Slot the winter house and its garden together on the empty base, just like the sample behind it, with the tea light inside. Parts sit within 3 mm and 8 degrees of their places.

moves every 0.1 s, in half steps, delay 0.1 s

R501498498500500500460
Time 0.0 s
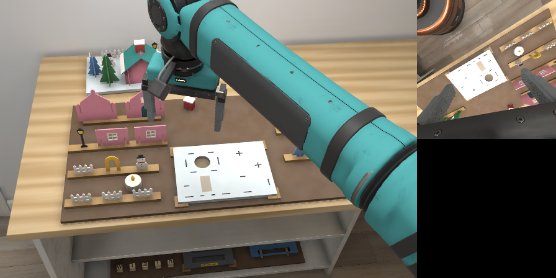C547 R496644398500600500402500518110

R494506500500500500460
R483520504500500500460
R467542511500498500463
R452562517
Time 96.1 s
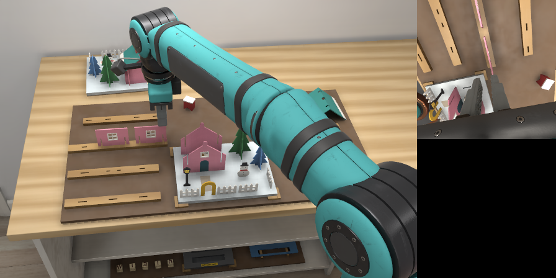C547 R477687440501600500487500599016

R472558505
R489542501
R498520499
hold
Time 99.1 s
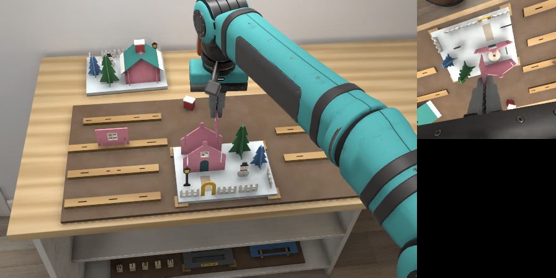C547 R513670427500600500401500489002

R507552495
R503528497
hold
R501498498
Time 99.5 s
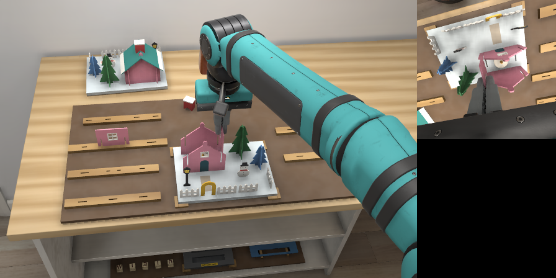C547 R514679426500600500401500487002

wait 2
R501498498
R501500498
R503510497
R503520497
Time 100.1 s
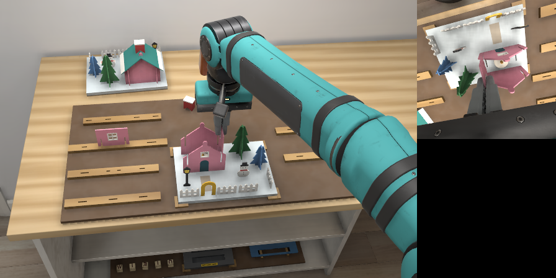C547 R514679427500600500401500487002

R503530497
R501534498
R501528498
R501520498
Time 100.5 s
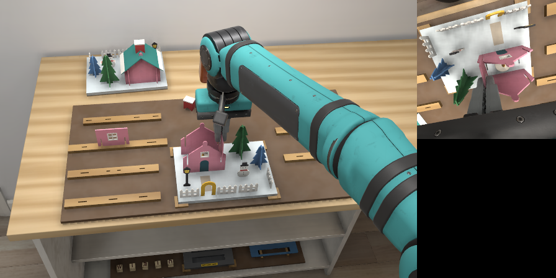C547 R514686427500600500401500487002

R501514498
R501512498
R501514498
R501516498
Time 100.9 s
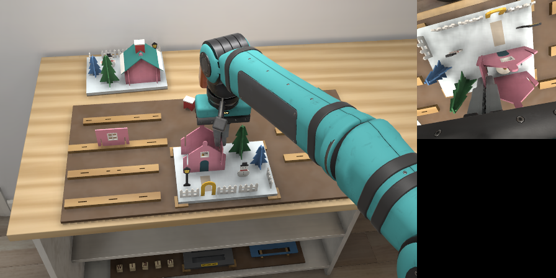C547 R514689427500600500401500487002

R501520498
R501522498
R501518496
R500514497
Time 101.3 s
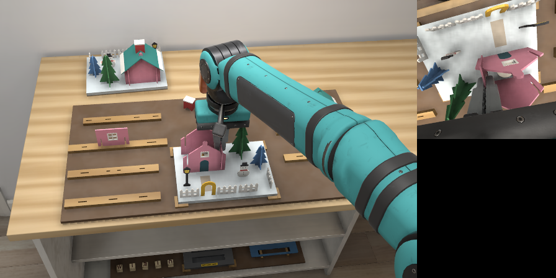C547 R514693427500600500401500487002

R501510498
R501510498
hold
hold
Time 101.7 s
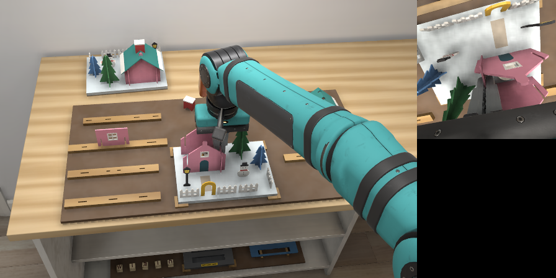C547 R514695427500600500401500487002

R501500498
hold
hold
R501498498500500500514
R501494498
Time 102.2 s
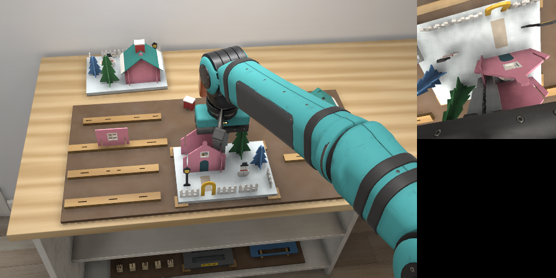C547 R514695427500600500401500487007

R503474497
R500448497
R497420497
R489406501500502500500
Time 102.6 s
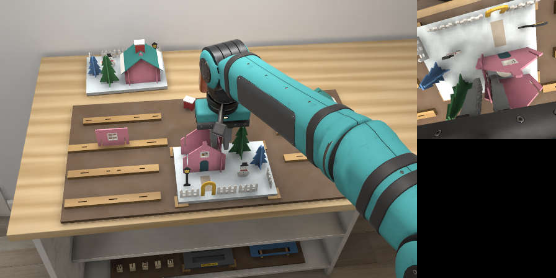C547 R514688427500600500401500487016

R468414504500514500500
R441434508500530500500
R413466513500554500500
R396490517500574500500
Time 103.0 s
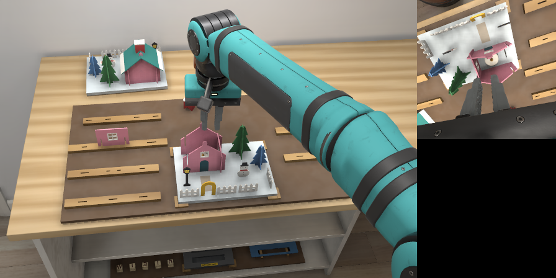C547 R504675428500600501400500505016

R392508519499586502500
R396514517499590502500
R400516515499592502500
R403516515500592500500
